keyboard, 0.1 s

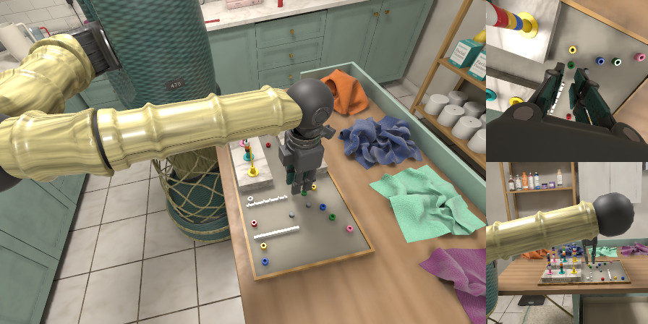R 85 496 359, 0 100 0, 26 0 -97, 21. Camera 1383, -8 75 66, 99 11 0

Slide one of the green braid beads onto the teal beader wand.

> d1 f2 s1
